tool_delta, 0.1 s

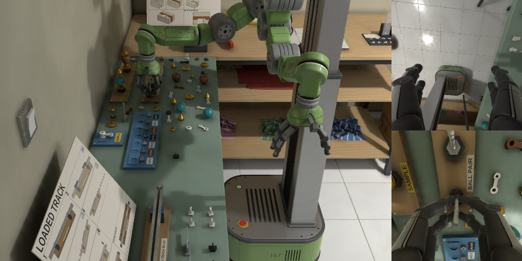R -200 975 1752, -1 100 1, 100 2 -4, 7, tips 19 -9 145, 18 13 145, -18 8 146, -18 -8 146. L 296 807 1112, -1 100 0, -100 -1 -6, 126, tips 18 74 147, 18 -74 147, -18 -74 147, -18 74 147. Base. Camera 1016, 0 56 83, 100 1 0

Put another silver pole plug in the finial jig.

R499505517498498500493t500507497i500487495m500490495r500510495 L500502500501500500500 B500500500
